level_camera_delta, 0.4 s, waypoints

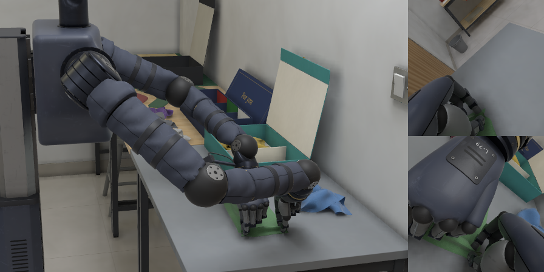R 227 743 1518, 0 100 1, -17 -1 99, 0, tips 16 40 121, 17 55 122, 7 44 66, -10 40 59, -21 39 53. L 126 743 1496, 0 100 -2, -17 2 99, 0, tips 16 -39 122, 17 -55 123, 6 -43 67, -10 -40 60, -21 -39 54. Base. Camera 1556, 1 31 95, 100 -2 0

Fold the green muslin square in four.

R499505503500500501500t501505499i501496499m500501497r500501498l500501498 L500505504500500500500t501493498i501508499m500499496r500499497l500498498 B500500500
